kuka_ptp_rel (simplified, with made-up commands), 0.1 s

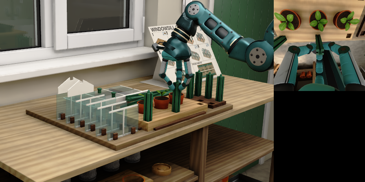R joints 39 25 95 29 -98 131, 457 -254 1037, -8 -5 -100, -94 -32 9, 17, tips 0 -18 152, 16 9 151, -13 7 151. Torso joints 832. Base. Camera 534 1150 1380, 4 -97 -25, -100 -5 3

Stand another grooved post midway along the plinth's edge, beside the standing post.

PTP_REL {A1 0.08, A2 0.11, A3 -0.28, A4 0.05, A5 0.08, A6 -0.10}
GRIP(2.1)
SET_index({index_x 0.0, index_y -1.0, index_z -0.6})
